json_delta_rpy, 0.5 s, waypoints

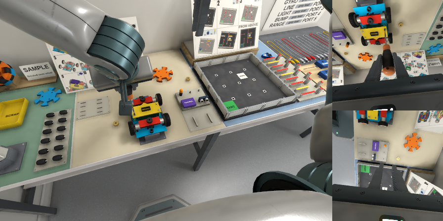R 633 -282 316, 0 0 -100, 100 0 0, 26. L 499 1 235, 56 4 -83, -5 100 1, 32. Base. Camera 127 -22 586, 57 -16 -80, -27 -96 0

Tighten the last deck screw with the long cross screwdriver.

{"right": {"position": {"x": -0.2, "y": 0.8, "z": -0.7}, "rotation": {"roll": -0.2, "pitch": -0.1, "yaw": 0.0}}, "left": {"position": {"x": 1.4, "y": -2.8, "z": 1.7}, "rotation": {"roll": -0.5, "pitch": -1.0, "yaw": 40.8}, "grip": 0.00}, "base": {"forward": 0.7, "left": -0.1, "turn_left": 0.0}}
